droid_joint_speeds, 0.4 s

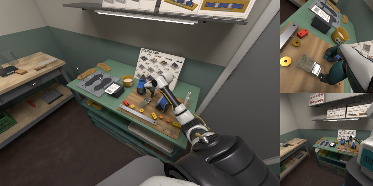R joints 17 35 98 46 -77 -14, 510 -377 94, 0 0 -100, 94 34 0, 46, tips 15 16 125, 24 77 125, 6 77 125, -10 40 66, -21 39 60. Torso joints 415. Base. Head -30 45. Camera 65 -46 670, 61 -35 -71, -50 -87 0

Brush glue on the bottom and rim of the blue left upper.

[-0.08, -0.16, -0.25, -0.15, 0.26, -0.12, 0.32, 0.000, -0.020, 0.000, 0.000, 0.020, 0.000, 0.000, 0.022, 0.000, 0.000, 0.000, 0.000, 0.000, 0.000, 0.000, 0.000, 0.000, 0.000, 0.000, 0.00, 0.00]
